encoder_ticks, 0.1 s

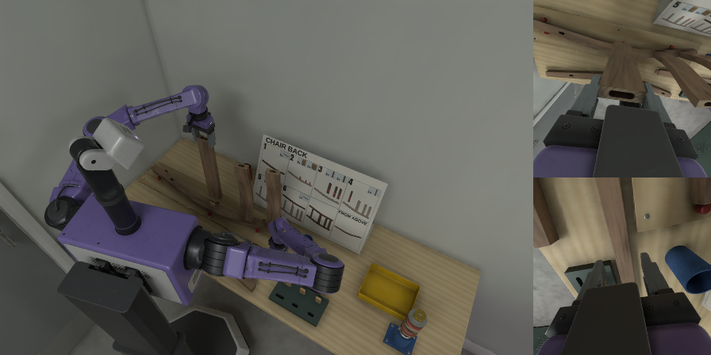R joints 43 84 96 123 42 70 133, 327 -349 86, 0 0 -100, 96 -28 0, 58. L joints 107 12 86 67 -34 -118 80, 561 22 434, 0 0 -100, -27 -96 0, 66. Torso joints 821. Base. Camera -341 -524 1381, 62 20 -76, 28 -96 -3
2538,3008,3143,3442,2528,2841,3561,58,3266,2184,3024,2808,1657,700,2954,66,821,0,0,2048

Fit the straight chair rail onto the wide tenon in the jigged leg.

2538,3009,3143,3444,2527,2842,3562,58,3271,2203,3021,2848,1658,709,2968,56,822,0,0,2048
